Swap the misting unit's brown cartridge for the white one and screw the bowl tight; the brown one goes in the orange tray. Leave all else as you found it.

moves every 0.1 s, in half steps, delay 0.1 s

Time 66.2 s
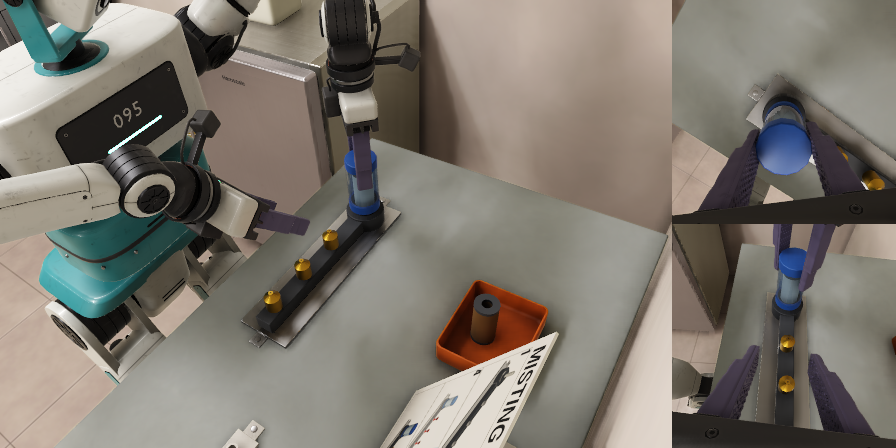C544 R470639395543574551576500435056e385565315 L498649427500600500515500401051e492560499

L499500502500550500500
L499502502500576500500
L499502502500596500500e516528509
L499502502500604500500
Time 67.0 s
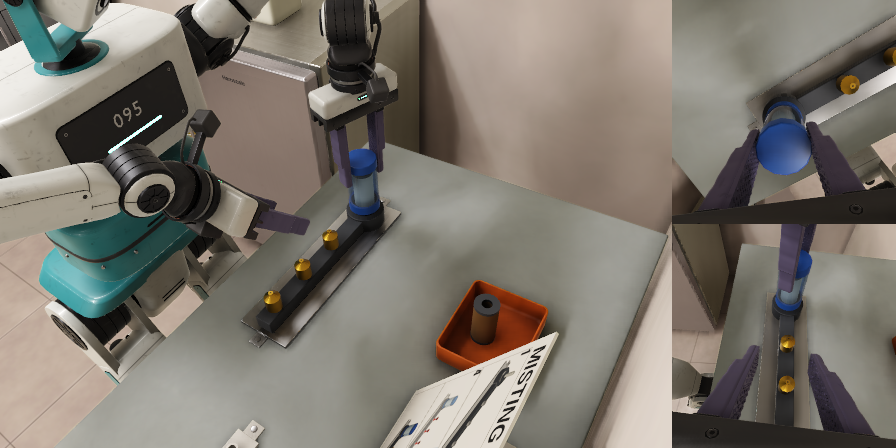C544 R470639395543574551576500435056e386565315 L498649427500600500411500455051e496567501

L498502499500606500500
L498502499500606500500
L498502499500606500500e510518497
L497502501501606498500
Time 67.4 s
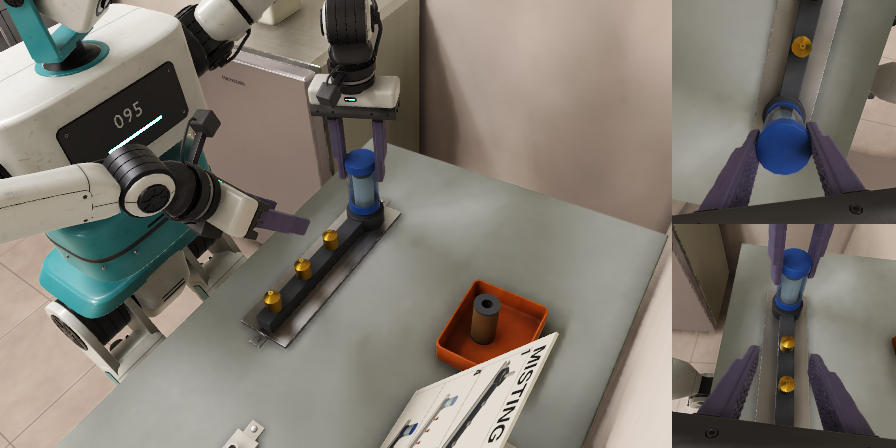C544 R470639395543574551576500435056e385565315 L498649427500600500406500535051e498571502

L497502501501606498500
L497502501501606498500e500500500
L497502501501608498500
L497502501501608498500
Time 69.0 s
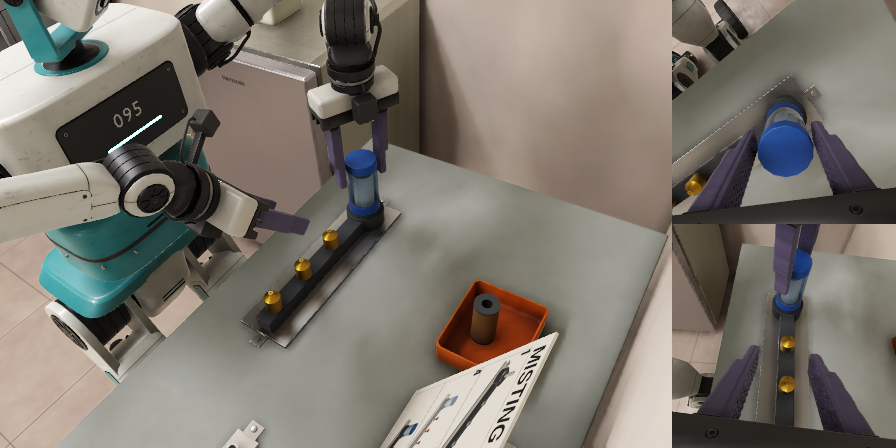C544 R470639395543574551576500435056e385565315 L498650427500600500588500548062e499574502

L500500500500406500500e496490500
L500500500498396499500
L500500500498394499500
L500500500500396500500
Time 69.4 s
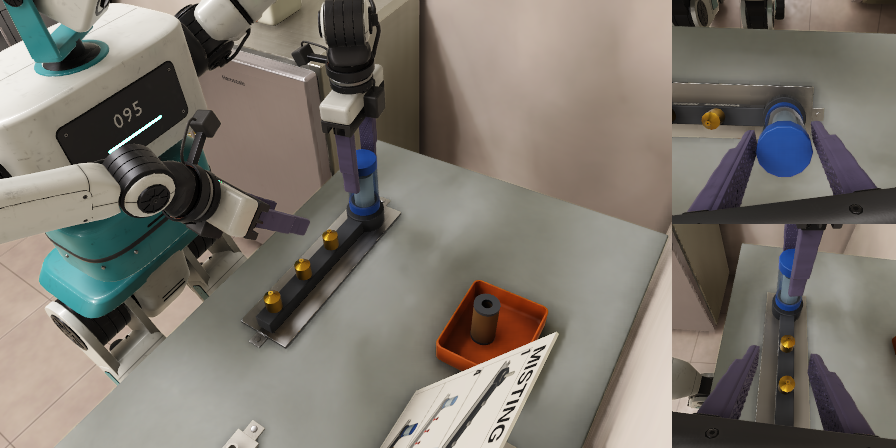C544 R470639395543574551576500435056e385565315 L498650427501600500534500594062e498571502

L500500500500396500500
L500500500500394500500e493486497
L500500500499394502500
L502500501500396500500
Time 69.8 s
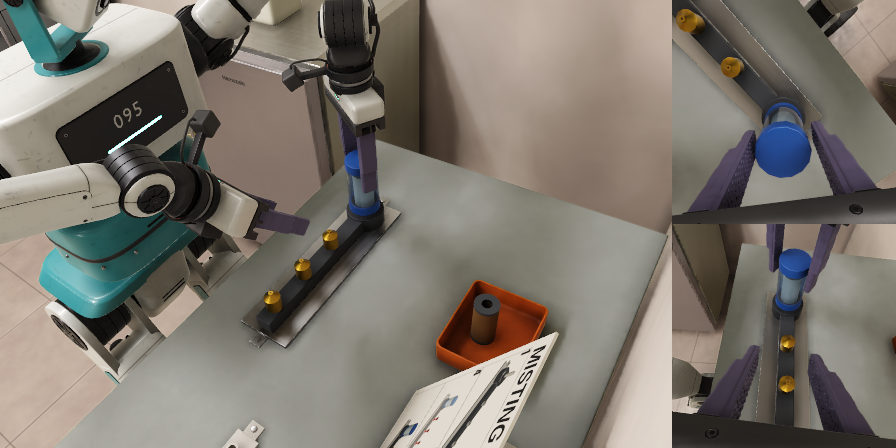C544 R470639395543574551576500435056e385565315 L497650427500600500455500589062e496567501

L500498500500396500500
L498498499500394500500
L500500500500394500500
L502502501500396500500e492484494
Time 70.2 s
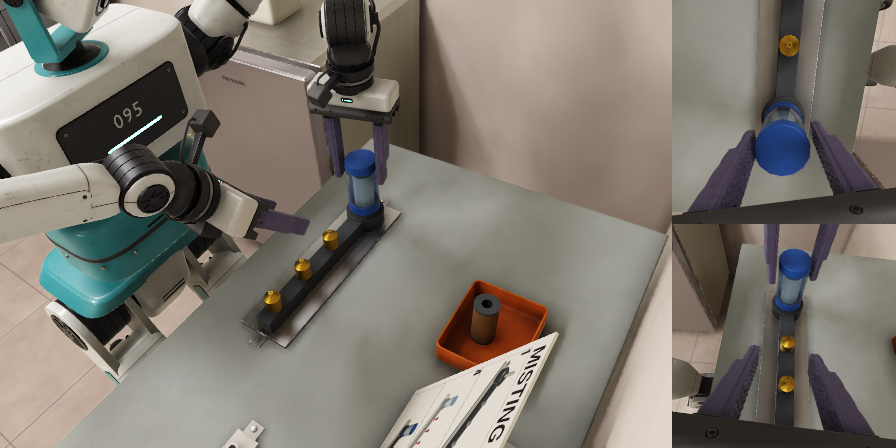C544 R470639395543574551576500435056e385565315 L497650427500600500404500529062e493562500

L500500500500396500500e500500500
L500500500500394500500e500500500
L500500500500394500500e502502501
L500500500500396500500e500498500
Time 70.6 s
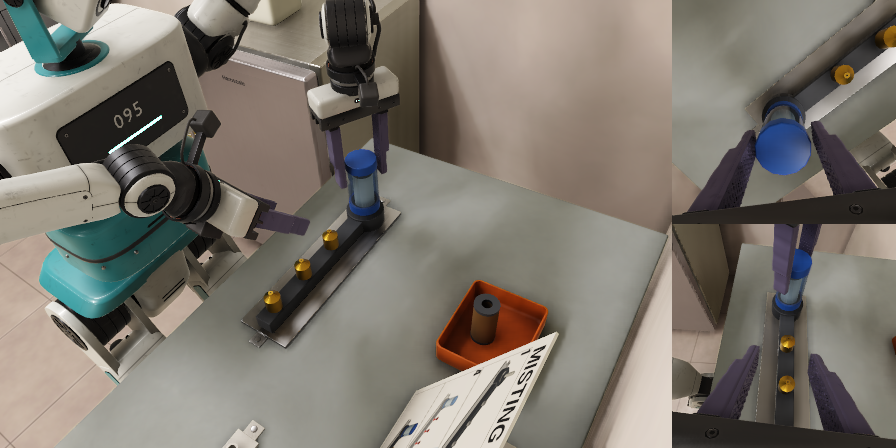C544 R470639395543574551576500435056e385565315 L498650427500600500413500451062e492560499

L500500500500396500500e501502503
L500500500500394500500e499500502
L500500500500398500500e501502503
L500500500498418499500
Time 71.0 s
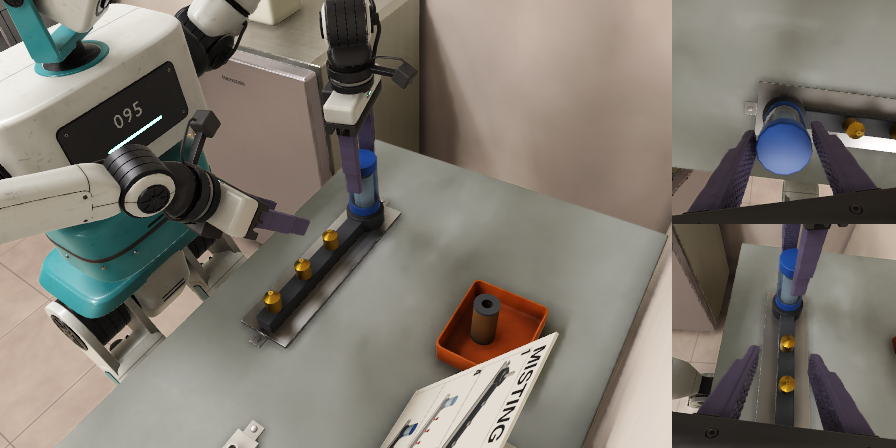C544 R470639395543574551576500435056e385565315 L498650427500600500475500403062e492560499

L500500500498440499460
L498500499500466500460
L500500500500486500460
hold
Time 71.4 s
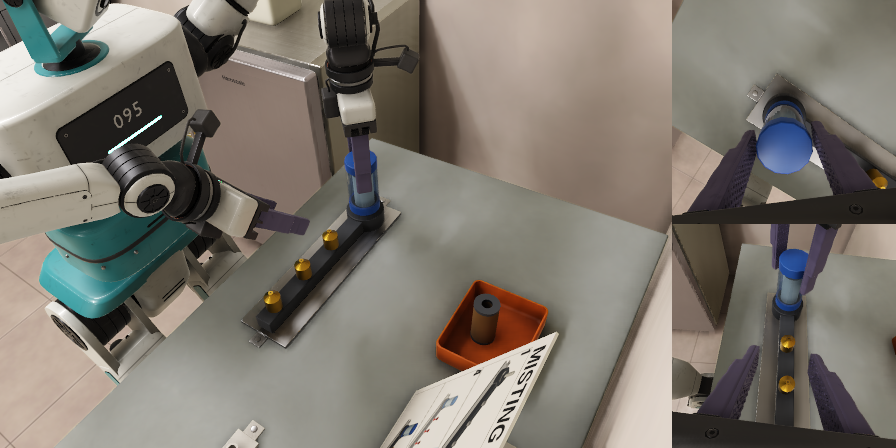C544 R470639395543574551576500435056e385565315 L498650427501600500513500401053e491559498

L501500503500500500490
L502500501500500500490
L502500501500500500490
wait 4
L501500503500524500500
L501500503500550500500
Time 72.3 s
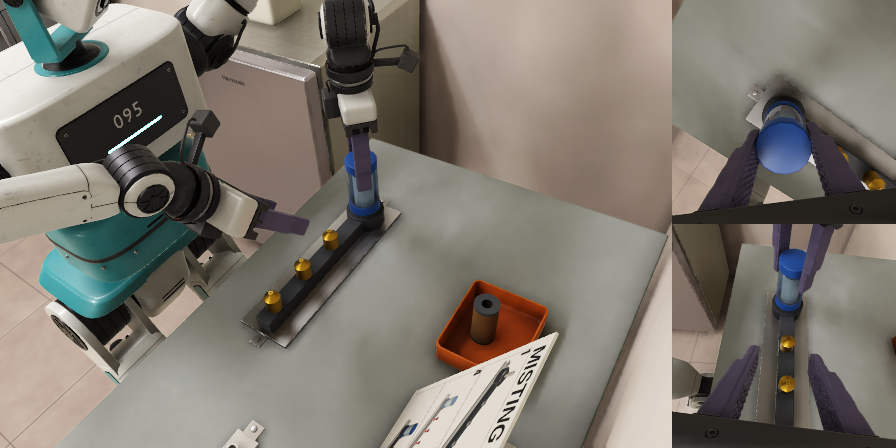C544 R470639395543574551576500435056e385565315 L498650427501600500512500401051e491558498

L502500501500576500500
L502500501500596500500
L502500501500604500500e519530508
L500500500502606501500
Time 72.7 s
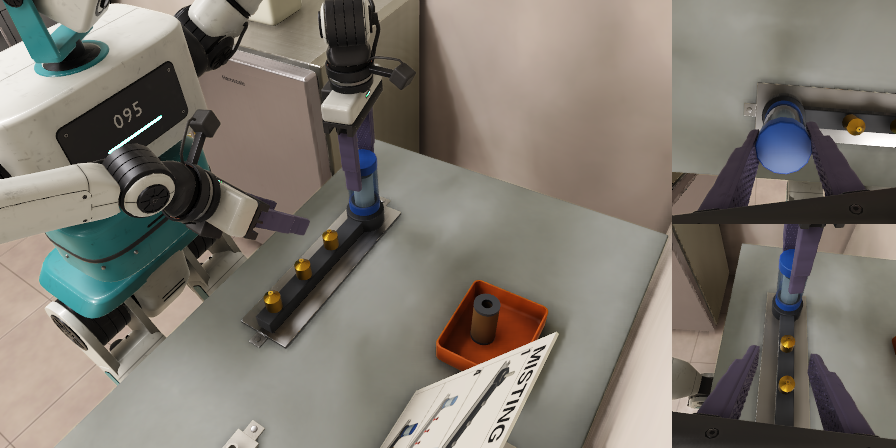C544 R470639395543574551576500435056e385565315 L498650427500600500452500412051e493562500

L500500500502606501500
L500500500500606500500
L501500498500606500500
L499500497503606499500e513522499
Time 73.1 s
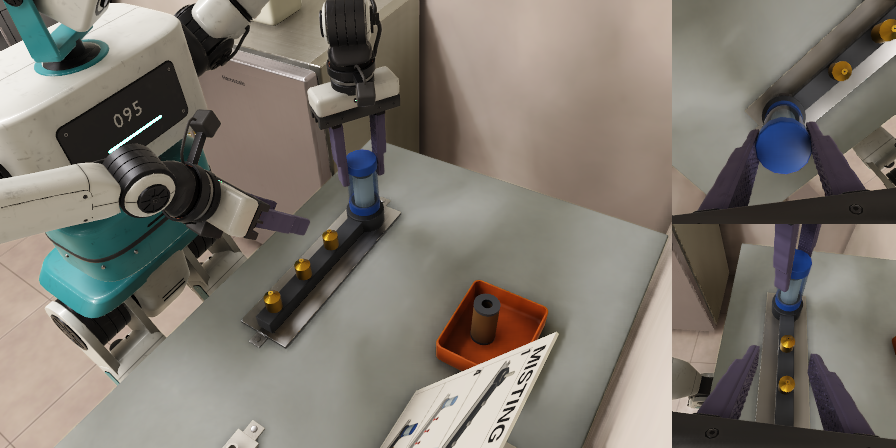C544 R470639395543574551576500435056e386565315 L498650428500600499403500475051e496567502

L499500497501606498500
L499500497501606498500
L496500498501606498500
L496500498501608498500
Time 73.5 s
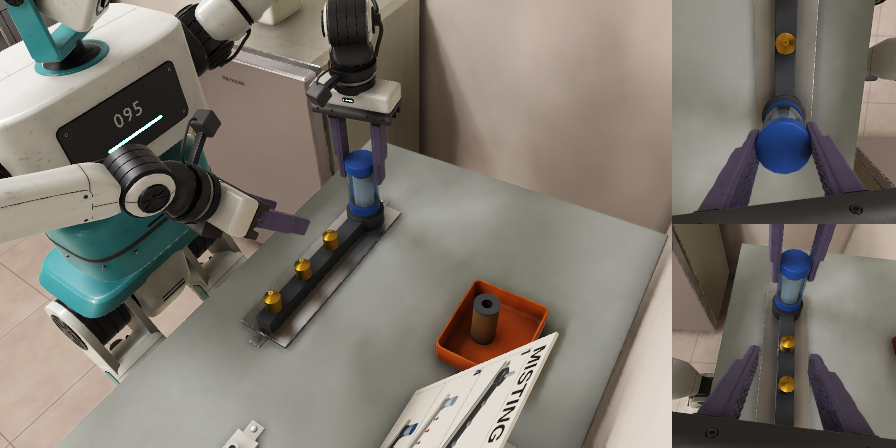C544 R470639395543574551576500435056e386565315 L498650428500600500415500553051e498572502

L496500498501608498500
L496500498501606498500
L494500500501606498500
L494500500500606500500e500498500
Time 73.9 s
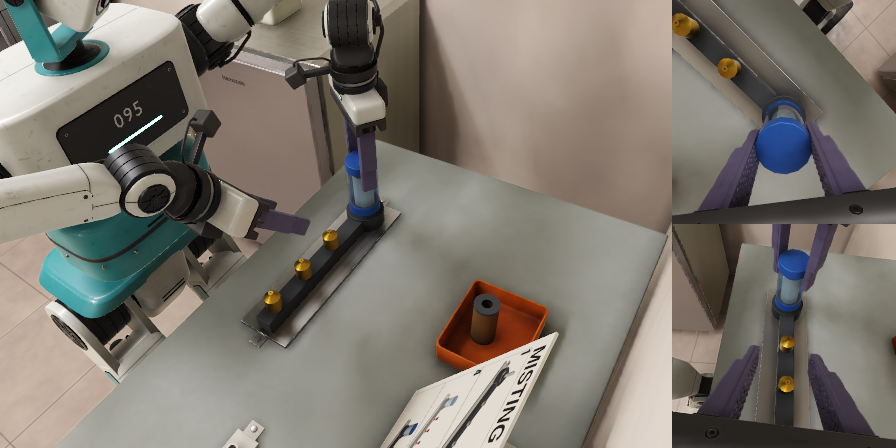C544 R470639395543574551576500435056e386565315 L498650427500600500481500598051e499574502

L494500500500606500500e495488502
L495500502500608500500
L495500502500608500500
L495500502500602500500
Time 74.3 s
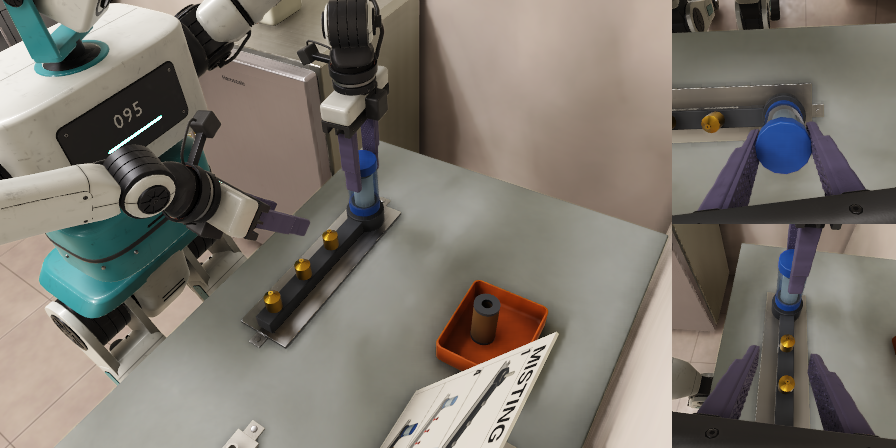C544 R470639395543574551576500435056e385565315 L498650427500600500558500581051e499574502

L495500502500584500500
L496500505500560500511
L496500505500530500500
L496500505500504500500
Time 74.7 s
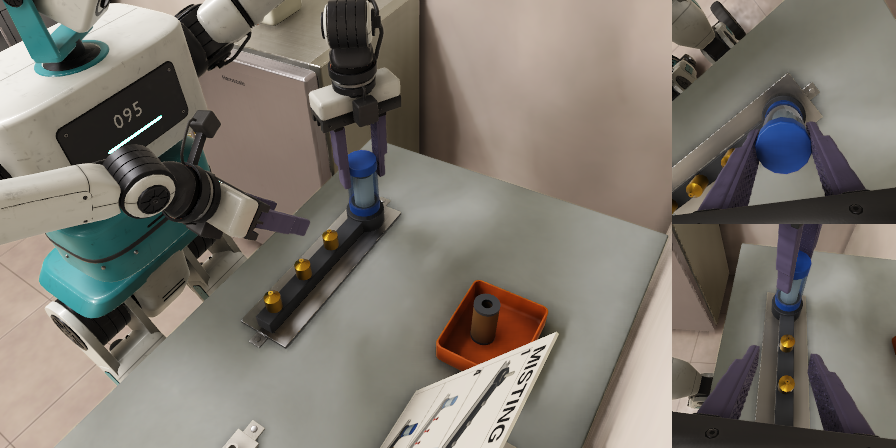C544 R470639395543574551576500435056e385565315 L498650427500600500593500538051e500575502

L497500503500478500500
L500500500500452500500e500500500
L501500498500424500500
L500500500498404499500
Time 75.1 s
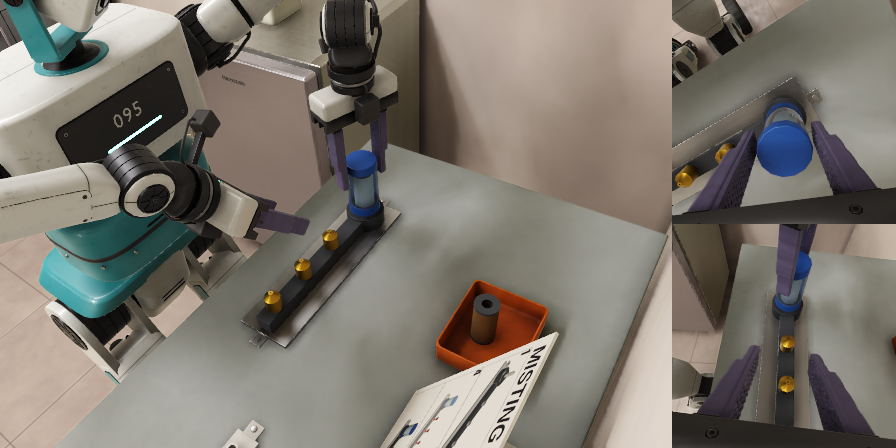C544 R470639395543574551576500435056e385565315 L498650427500600500580500560062e500575502

L500500500498396499500
L500500500500394500500e494486493
L500500500502394501500
L500500500500394500500
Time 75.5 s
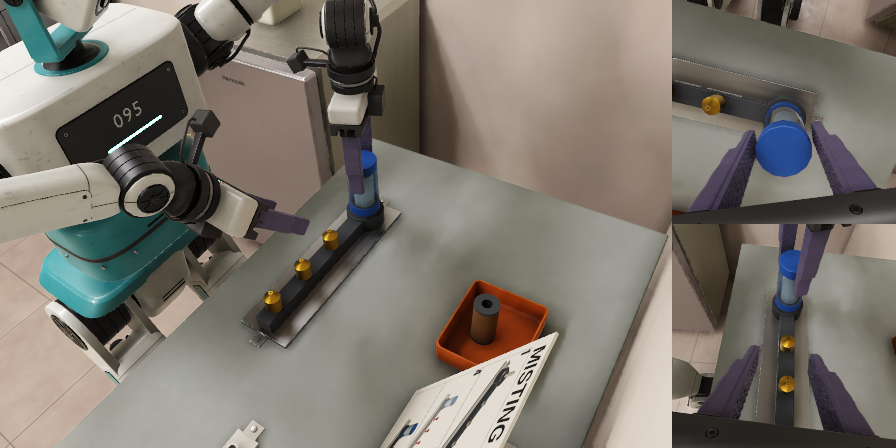C544 R470639395543574551576500435056e385565315 L498650427500600500513500599062e498572502

L500500500500394500500
L500500500500394500500e493486497
L500500500500394500500
L500500500500394500500
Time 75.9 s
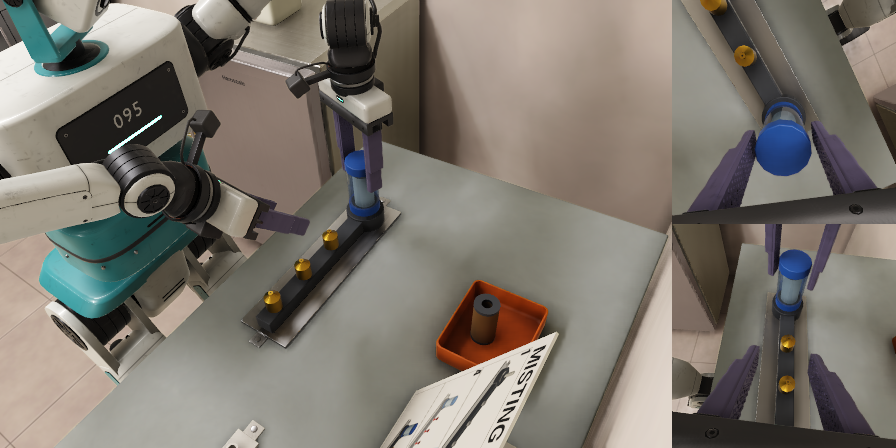C544 R470639395543574551576500435056e385565315 L498650427500600500437500578062e496568501

L500498500500394500500
L498500499500394500500
L500500500500394500500e490482494
L500500500500394500500
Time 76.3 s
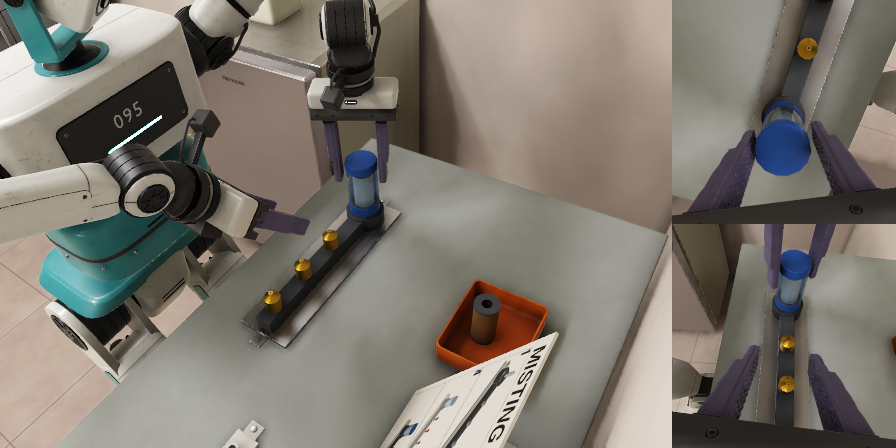C544 R470639395543574551576500435056e385565315 L498650427500600500400500507062e493563500

L500500500500394500500e490482494
L500500500500394500500e498494499
L500500500500394500500e505506504
L500500500500394500500e501502503
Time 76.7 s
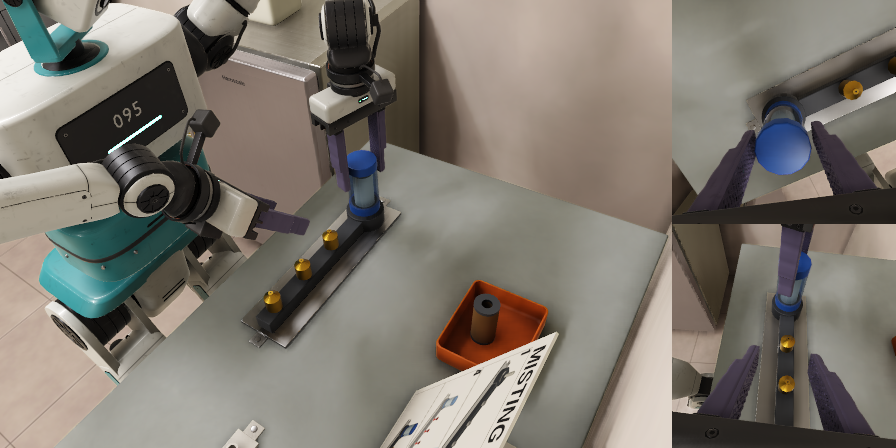C544 R470639395544574551576500435056e385565315 L498650427500600500427500432062e492560499

L500500500500394500500e499500502
L500500500500394500500e499498502
L500500500498394499500e501502503
L500500500498398499500e499500502
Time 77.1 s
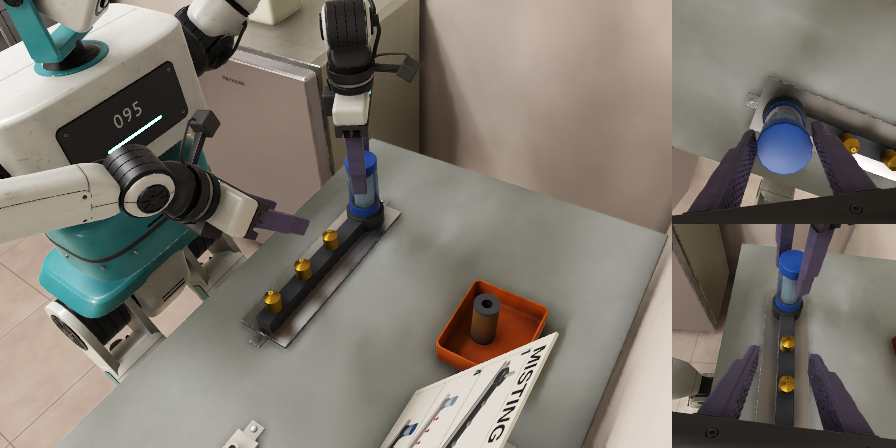C544 R470639395543574551576500435056e385565315 L498650427500600500499500400062e492560499

L500500500500418500500
L500500500500440500460e498498499
L500500500500464500460
L500500500499486502460
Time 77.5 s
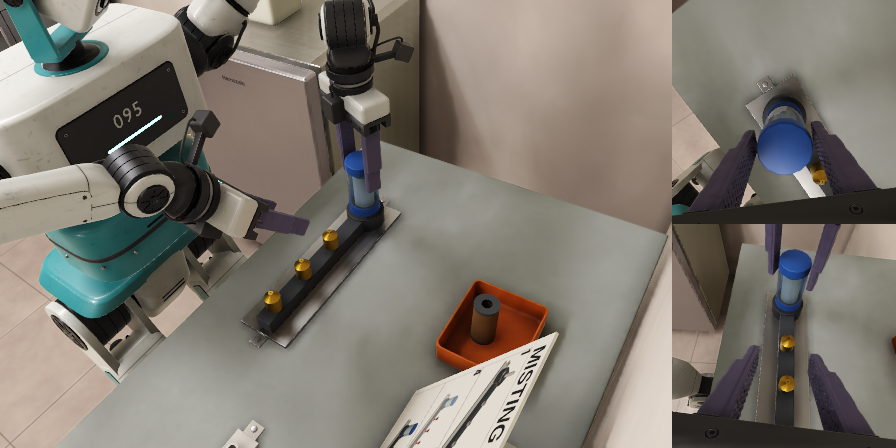C544 R470639395543574551576500435056e385565315 L498650427501600500553500415062e492560499

L501500498500496500500
L500500500
L499500502500500500490
L499500502500500500490
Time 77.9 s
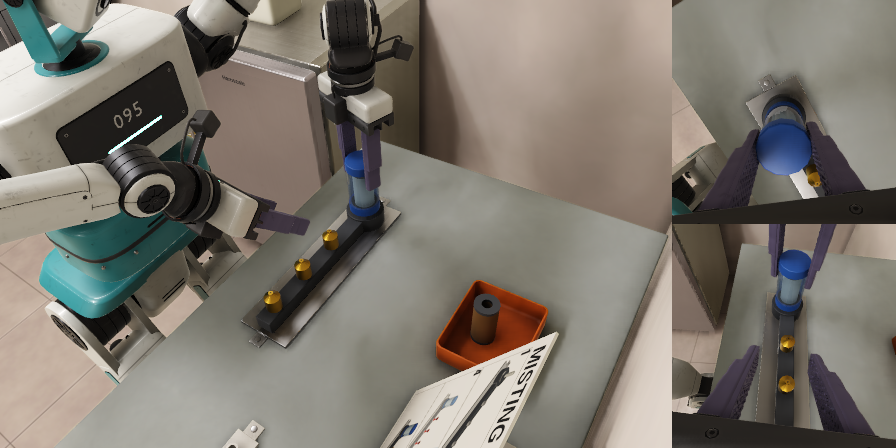C544 R470639395543574551576500435056e385565315 L498650427500600500556500417051e492560499

L499500502500500500490
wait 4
L499500502500524500500
L499500502500550500500
L497500501500576500500
L499500502500598500500
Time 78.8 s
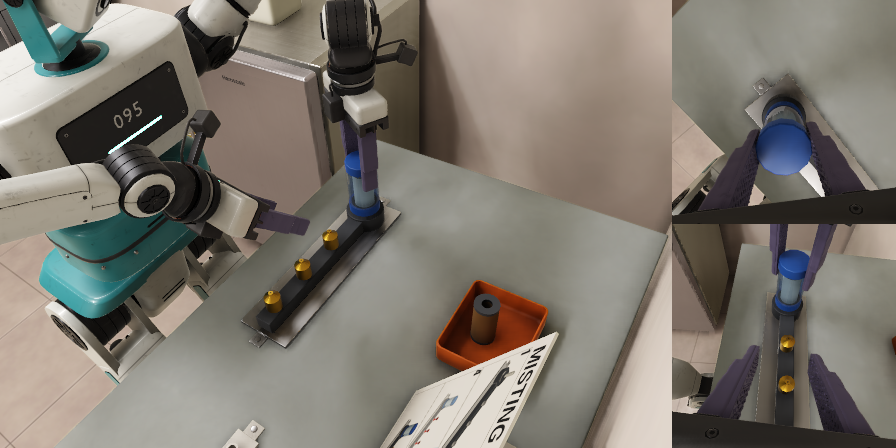C544 R470639395543574551576500435056e385565315 L498650427500600500533500406051e492561499

L499500502500606500500e516528509
L499500502500606500500
L497500501500606500500
L497500501500608500500
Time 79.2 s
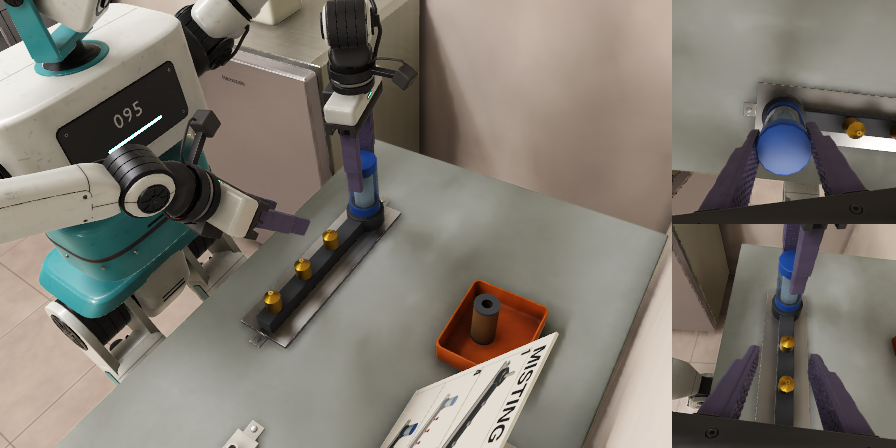C544 R470639395543574551576500435056e385565315 L498650427500600500455500411051e495566501

L497500501500608500500e512524503
L497500501500606500500
L497500501500606500500
L497500501501608498500
